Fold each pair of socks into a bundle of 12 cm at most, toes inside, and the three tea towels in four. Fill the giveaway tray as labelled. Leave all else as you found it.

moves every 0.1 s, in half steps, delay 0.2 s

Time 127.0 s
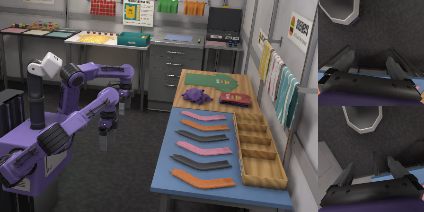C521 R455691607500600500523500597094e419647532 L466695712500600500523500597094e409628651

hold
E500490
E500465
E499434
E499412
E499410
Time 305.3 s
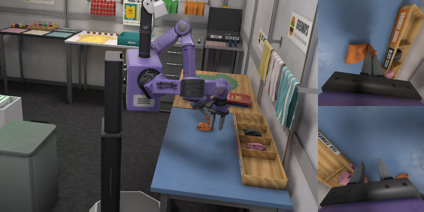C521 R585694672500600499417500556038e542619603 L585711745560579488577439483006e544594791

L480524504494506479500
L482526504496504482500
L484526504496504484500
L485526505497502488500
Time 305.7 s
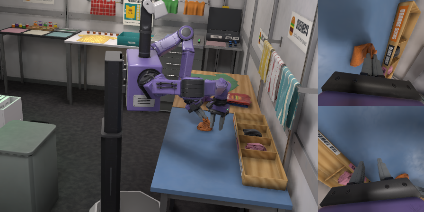C521 R585694672500600499417500556038e542619603 L582715746568572483569430482006e548602795

L487524505497502492500
L490520503498500496500
L494516501
hold
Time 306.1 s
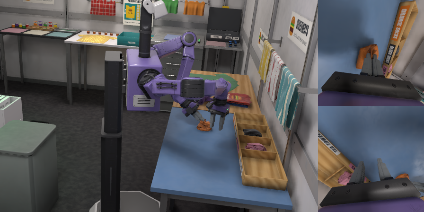C521 R585694672500600499417500556038e542619603 L579720747573565480563424483006e553612797

L498504500
hold
hold
hold
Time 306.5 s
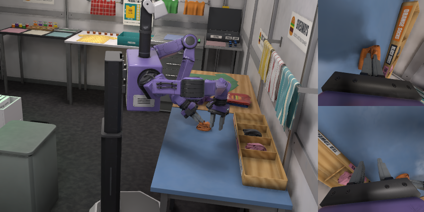C521 R585694672500600499417500556038e542619603 L579721747574565480563424483006e554613797

hold
L500498500500500498508
L498496500500500498514
L496496502
L494496501
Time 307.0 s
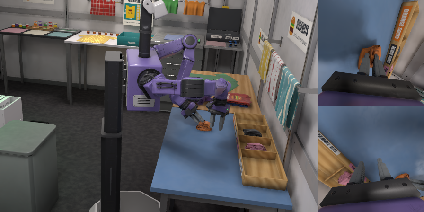C521 R585694672500600499417500556038e542619603 L579721747574564480562423483020e554613797

L492492503
L488490503
L482484504
L477480506500500500510
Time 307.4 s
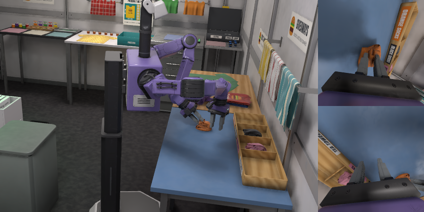C521 R585694672500600499417500556038e542619603 L577720747574564480562423483020e553613798

L481478506502496504500
L485478505501492510500
L488476503504488516500
L486474501504482522540
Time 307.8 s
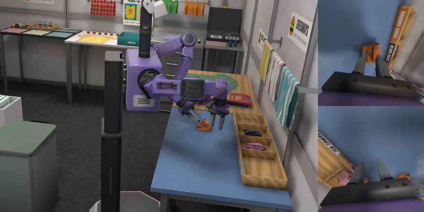C521 R585694672500600499417500556038e542619603 L574717748573565481563424483030e552610799

L490474499502478522540
L494478499498474520534
L498482498496472518500
L502482498496470518500
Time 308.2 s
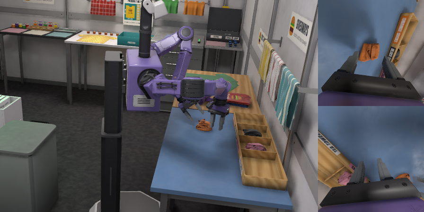C521 R585694672500600499417500556038e542619603 L572712748565575491575434492094e547600797

L506482497494470518500
L507484495494470518500
L507486495494470518500
L509488495495470516500
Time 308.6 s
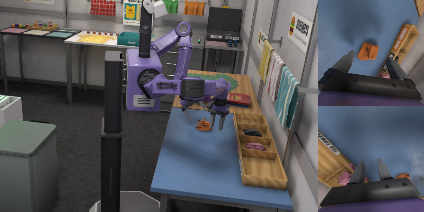C521 R585694672500600499417500556038e542619603 L572709748558582500581443509094e544595796

L511488495495470516500
L511490495495472516500
L511490495494472518500
L509492495494470518500
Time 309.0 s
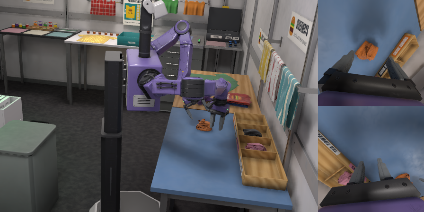C521 R585694672500600499417500556038e542619603 L574707747549587507583451526094e542593795

L509494495494470518500
L508498497495470516500
L508500497493470513500
L508500499491470513500
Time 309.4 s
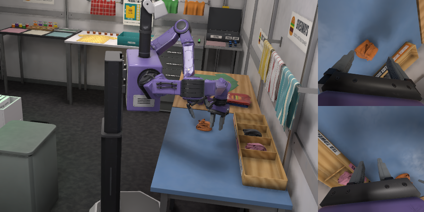C521 R585694672500600499417500556038e542619603 L576706746537592512582461543094e542593794

L508500497489470511500
L508500497487470507500
L506502497487470505500
L506502497485470505500
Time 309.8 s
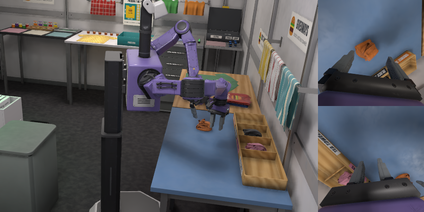C521 R585694672500600499417500556038e542619603 L577706745529595512574470560094e543594795

L506502497485470507500e504510516
L508502497485468507500
L508502497485468507500
L508502497487470507500
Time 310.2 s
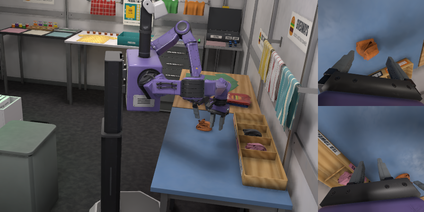C521 R585694672500600499417500556038e542619603 L579706745523597508562479575094e543595797

L509502495485470507500
L508504497485470505500e505512515
L508504497485470505500
L508506497487470505500
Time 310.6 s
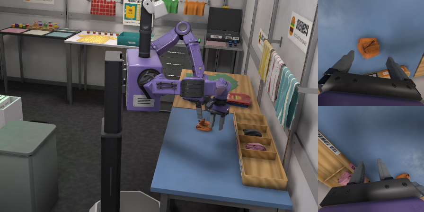C521 R585694672500600499417500556038e542619603 L580707744518598504547488587094e544596798

L506506497487472507500
L506506499489474505500
L504504498490480503500
L504502500494486501500
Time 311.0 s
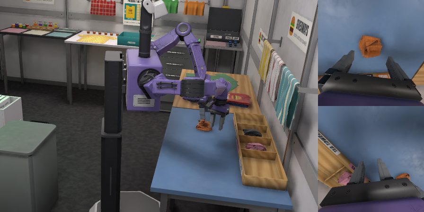C521 R585694672500600499417500556038e542619603 L581708743515599499531496595094e545598800

L502502500496492502500
hold
hold
hold
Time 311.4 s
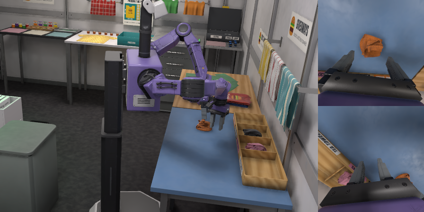C521 R585694672500600499417500556038e542619603 L582708743514599497524499597094e545598801

L498506500500502498500
L496514500498502496500
L496524500499502494500
L496530500497500494500e507508491
L498534500497500492500e509510487
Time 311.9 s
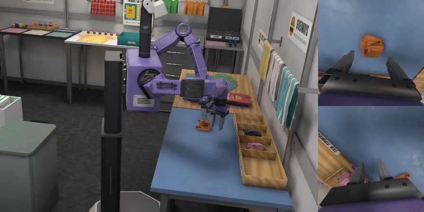C521 R585694672500600499417500556038e542619603 L582710743515599496525500597094e545598800

L498536500497500492500e510510483
L500536500497500490500e510508477
L500538500497500492500
L500536498497500492500
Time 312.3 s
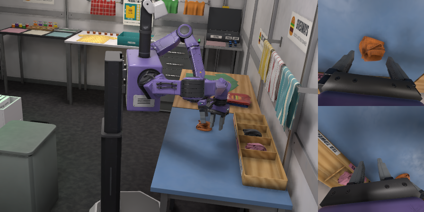C521 R585694672500600499417500556038e542619603 L581716743520598495525500597094e547600797

L500536500499500492500
L502532500499500492500
L502530500499500494500
L502524498499500494500
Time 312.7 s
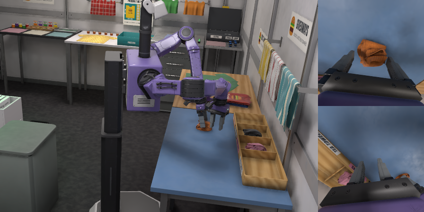C521 R585694672500600499417500556038e542619603 L581722743524597493525500597094e549602794

L500518500
hold
hold
hold
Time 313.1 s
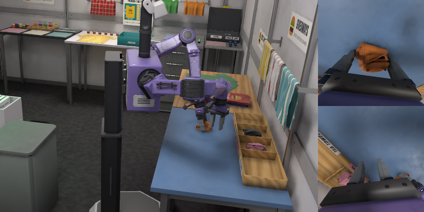C521 R585694672500600499417500556038e542619603 L582727743528596493525500597094e551605791

L500500500500500500485
hold
hold
hold
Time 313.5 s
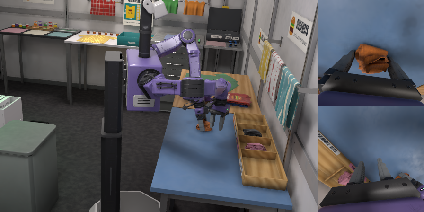C521 R585694672500600499417500556038e542619603 L582727743528596493525500597079e551605791

L500500500500500500490
L500500500500500500490
L500500500500500500493
hold
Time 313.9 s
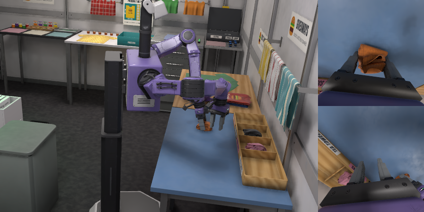C521 R585694672500600499417500556038e542619603 L582727743528596493525500597069e551605791

L500500500500500500490
L500500500500500500490
L500500500500500500496
hold
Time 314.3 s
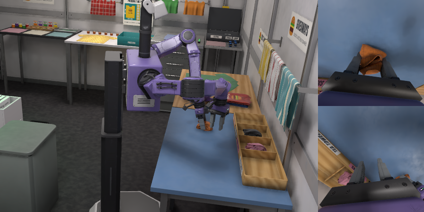C521 R585694672500600499417500556038e542619603 L582727743528596493525500597052e551605791

hold
hold
L500498500500500500490
L500498500500500500490
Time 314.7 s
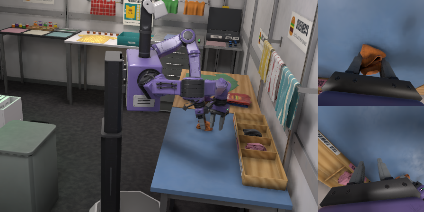C521 R585694672500600499417500556038e542619603 L582727743528596493525500597048e551605791

L500500500500500500494
hold
hold
hold
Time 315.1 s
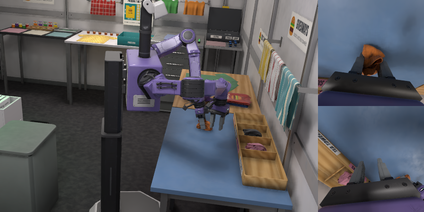C521 R585694672500600499417500556038e542619603 L582727743528596493525500597033e551605791

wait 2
L500490502
L500482502
L504468502498500500500
L508460503
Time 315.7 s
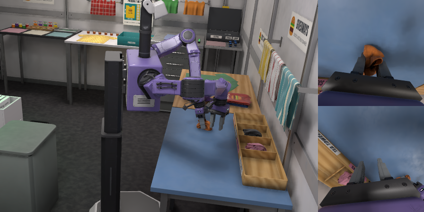C521 R585694672500600499417500556038e542619603 L582726743528596493525500597033e551604791

L516456505500498500500
L520456506500498500500e482476518
L526460506500498500500e486486523
L529464507500498500500e490492523
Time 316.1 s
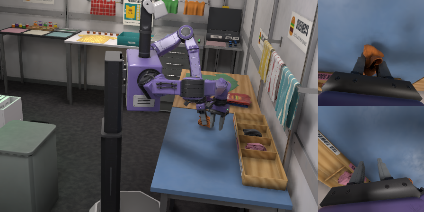C521 R585694672500600499417500556038e542619603 L584718744528596493524500597033e547599794

L531470507
L531476507500498500500
L526482504
L520488504
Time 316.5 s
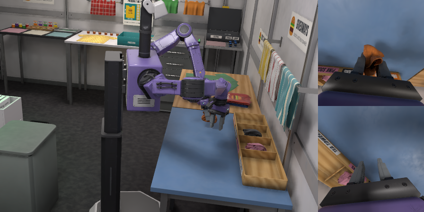C521 R585694672500600499417500556038e542619603 L589713745528596493523500597033e545598798

hold
hold
hold
L512494503
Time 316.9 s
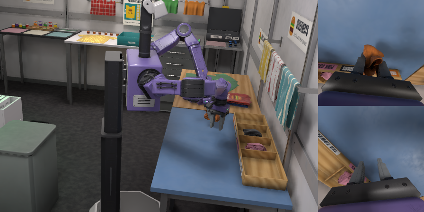C521 R585694672500600499417500556038e542619603 L592711746528596493523500597033e545598799

L526490506500498500500
L545482512500496500500
L559480518500494500500e506518519
L566478520500494500500e508522521
L570480521500494500500e510524517
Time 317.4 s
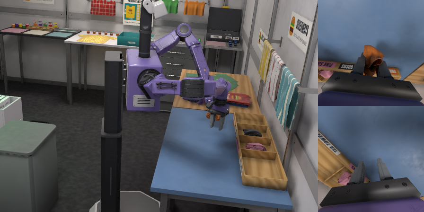C521 R585694672500600499417500556038e542619603 L597709747528596493522500598033e545599801

L573482519500494498500e513526509
L573486519500494498500
L573492519
L573494519500496500500
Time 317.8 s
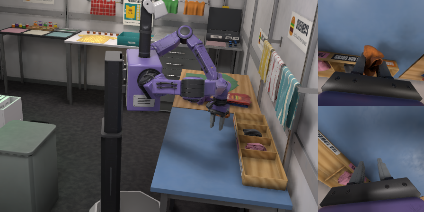C521 R585694672500600499417500556038e542619603 L610706751529596494518500598033e548604803

L573498519
L573500519
L575500517500498498500e521546492
L575502517
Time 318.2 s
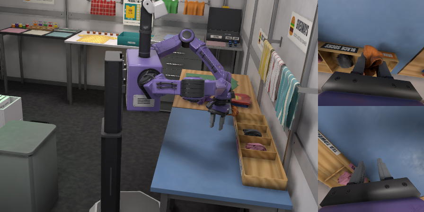C521 R585694672500600499417500556038e542619603 L623705754528596495516500599033e551611802

L575502517500496498500
L573504515
L573504511
L574510507
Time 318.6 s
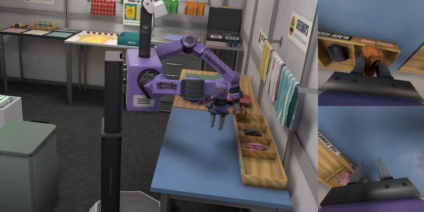C521 R585694672500600499417500556038e542619603 L634705757529596496515500599033e554617800

L570522503
L562538500
L546554498
L532564497500498498500
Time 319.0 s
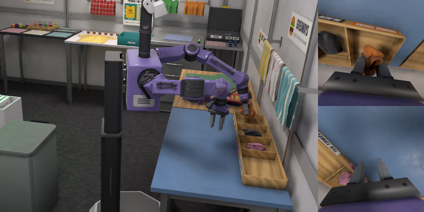C521 R585694672500600499417500556038e542619603 L648707759529596496514500599033e558628793

L518564498
L510558497
L504546496
L502536498e486554453
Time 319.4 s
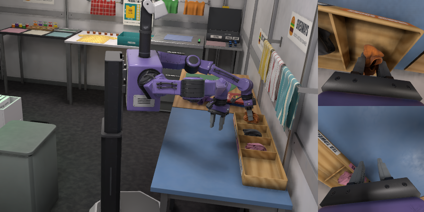C521 R585694672500600499417500556038e542619603 L654719759529596496513501599033e559647779

L500520500e489538467
hold
hold
L500500500
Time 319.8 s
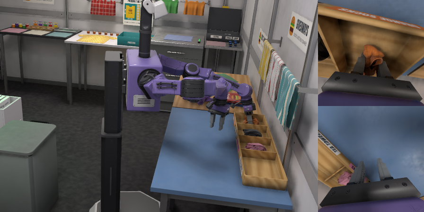C521 R585694672500600499417500556038e542619603 L655724758529596496513500599033e558653773

hold
L500500500500500500503
L498502500
L498504500502500500514
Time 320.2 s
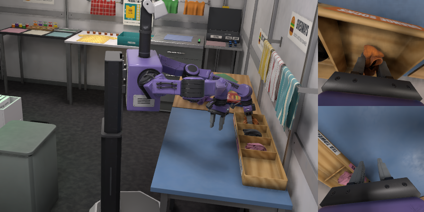C521 R585694672500600499417500556038e542619603 L655725759529596496513500599036e557654773

hold
L498502500500500500515
hold
L500498500500500500515
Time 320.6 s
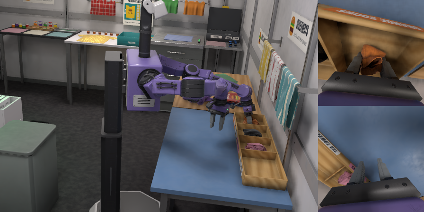C521 R585694672500600499417500556038e542619603 L654725759529596497513499599065e557654773

L500498500
L500498500500502500510
L500496500
L502492500
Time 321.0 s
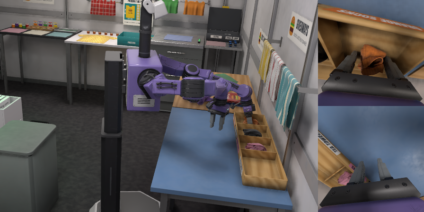C521 R585694672500600499417500556038e542619603 L654725758529596497513500599090e557654773

L502486500e503488506
L502480498e507480515
L500474500502500502500e505476515
L498470500e507478513
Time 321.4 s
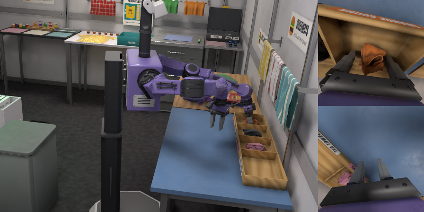C521 R585694672500600499417500556038e542619603 L655723758529596496514500599090e558652774

L494460501501500506500e507476507
L494450501501500508500
L490446503501502512500e500486476
L488460501501504510500e502490484
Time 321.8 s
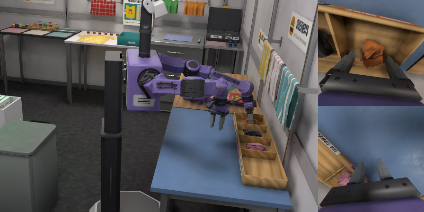C521 R585694672500600499417500556038e542619603 L654718758527596497514499599090e559649776

hold
hold
L498500502
hold
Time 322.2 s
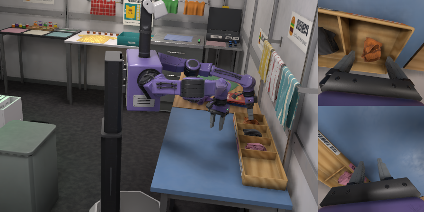C521 R585694672500600499417500556038e542619603 L653711759522598497516499599090e559646774

hold
hold
L504494500498500496460
L504490500499498492460
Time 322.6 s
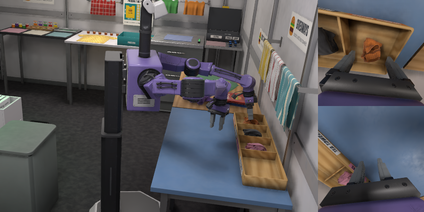C521 R585694672500600499417500556038e542619603 L653711759522598497516499599090e559645775

L508484503497498486460
L508482503496498482467
L512480503494500479500
L514484501494500479500
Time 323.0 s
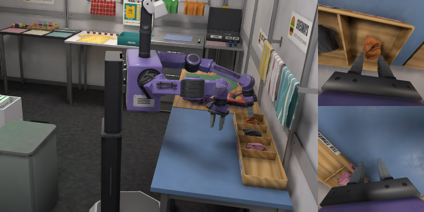C521 R585694672500600499417500556038e542619603 L654709759529596496515499599018e560638784

L518490500496500480500e495482532
L522494500496500478500
L526498498496500478500
L530500499496500478500
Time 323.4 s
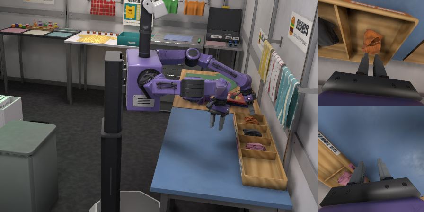C521 R585694672500600499417500556038e542619603 L657707759541591494514500599018e559633791

L530502497496500480500
L528504497498500482500
L522504498497500486500
L518506498499500490500
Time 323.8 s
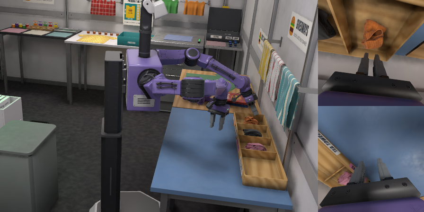C521 R585694672500600499417500556038e542619603 L662707759552585492514500599018e559634791

L512508499499500494500
L508512499
L506518501
L504526498
